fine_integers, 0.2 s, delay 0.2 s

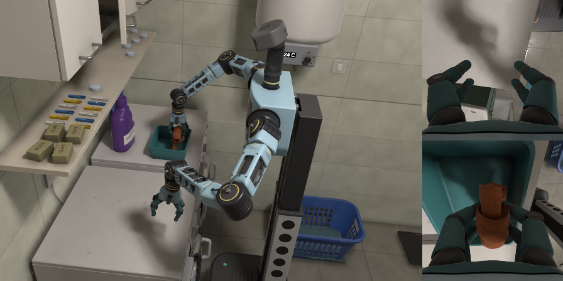R 458 -355 949, -1 0 -100, -100 1 1, 19, tips 19 -17 131, 19 19 131, -19 19 131, -19 -19 132. L 401 277 1001, 17 0 -98, -98 -1 -17, 70, tips 18 43 131, 19 -43 131, -19 -43 131, -19 44 131. Base. Camera 187 1386 2106, 4 -83 -56, -99 -9 6
45831,-35482,94909,22040,-22350,-119,1924,1857,-1661,13127,1857,1883,13076,-1857,1876,13116,-1857,-1853,13154,40134,27720,100105,-21352,21237,-1838,7011,1817,4325,13139,1857,-4306,13085,-1857,-4345,13095,-1857,4364,13113,0,0,0

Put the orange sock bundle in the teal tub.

49749,-35534,89708,22058,-22385,11,1693,1857,-1532,13048,1857,1778,13051,-1857,1671,13103,-1857,-1722,13127,40158,27725,100087,-21363,21245,-1854,7025,1818,4321,13143,1857,-4348,13019,-1857,-4332,13076,-1857,4384,13130,-7,0,-1
